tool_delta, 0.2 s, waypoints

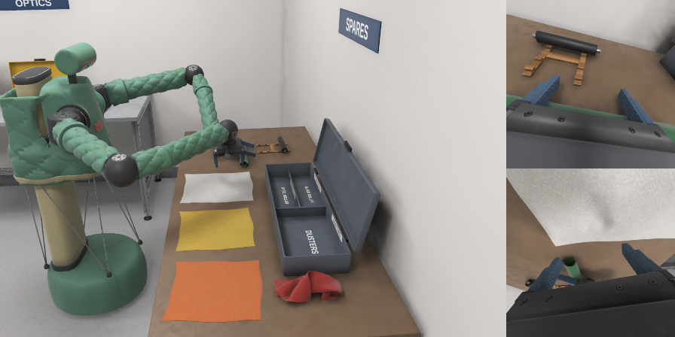R -122 816 1850, -2 91 42, -98 7 -19, 110. L -18 856 2091, 94 35 5, 6 0 -100, 109. Base. Camera 1686, -1 42 91, 100 2 0

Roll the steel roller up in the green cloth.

R500500500 L498500515500497499500
